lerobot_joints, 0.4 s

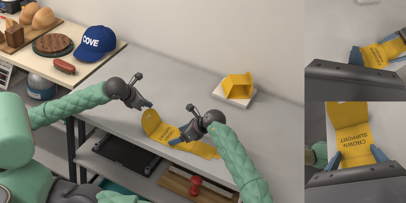R joints -31 93 32 117 -54 61 -54, 625 -445 17, 20 65 -73, 96 -29 0, 87. L joints 65 2 -57 107 -141 86 34, 706 -305 84, 51 -57 -65, -74 -67 -1, 0. Torso joints 454. Camera -713 -556 1256, 77 13 -63, 22 -97 7
{"right_j1.pos": -31.2, "right_j2.pos": 92.8, "right_j3.pos": 32.3, "right_j4.pos": 117.0, "right_j5.pos": -54.4, "right_j6.pos": 60.8, "right_j7.pos": -53.9, "right_grip.pos": 79, "left_j1.pos": 65.0, "left_j2.pos": 2.2, "left_j3.pos": -57.1, "left_j4.pos": 107.4, "left_j5.pos": -140.9, "left_j6.pos": 85.6, "left_j7.pos": 33.9, "left_grip.pos": 0, "t1.pos": 453.6}

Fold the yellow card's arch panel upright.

{"right_j1.pos": -31.5, "right_j2.pos": 93.0, "right_j3.pos": 32.1, "right_j4.pos": 117.2, "right_j5.pos": -54.6, "right_j6.pos": 60.2, "right_j7.pos": -53.8, "right_grip.pos": 79, "left_j1.pos": 64.1, "left_j2.pos": 6.1, "left_j3.pos": -56.4, "left_j4.pos": 110.4, "left_j5.pos": -136.8, "left_j6.pos": 88.6, "left_j7.pos": 33.1, "left_grip.pos": 0, "t1.pos": 453.1}
